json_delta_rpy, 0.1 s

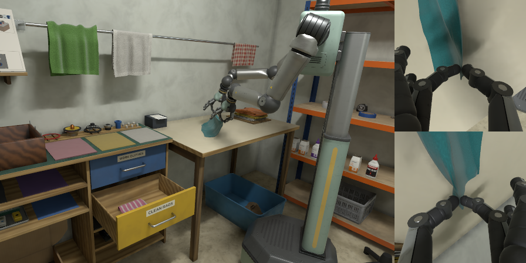R 656 -329 878, 32 -4 -95, 88 39 28, 0, tips 0 -11 144, 23 78 145, 0 7 145, -23 78 145. L 519 -111 876, 33 -28 -90, -94 -20 -28, 0, tips 0 11 144, 23 -78 145, 0 -7 145, -23 -78 145. Base. Camera 54 1472 1286, 36 -89 -29, -92 -39 6

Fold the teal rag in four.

{"right": {"position": {"x": -0.3, "y": -0.3, "z": 8.9}}, "left": {"position": {"x": -0.8, "y": -0.8, "z": 7.9}}}
